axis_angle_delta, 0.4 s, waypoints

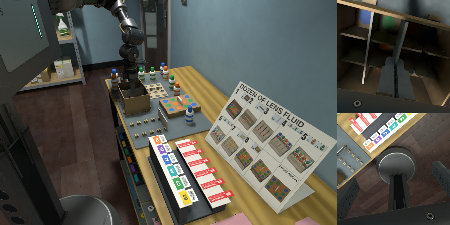R 521 -82 562, 0 0 -100, 0 -100 0, 110. L 312 445 99, 0 0 -100, 46 -89 0, 2. Base. Camera 599 -632 730, -7 81 -58, 100 9 1

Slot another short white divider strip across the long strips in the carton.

right position: 0.0 0.0 0.0
left position: 0.0 0.0 -3.1; rotation: -0.30 -0.59 0.75 0.1; gripper: 0.0
base: 0.0 0.0 0.0
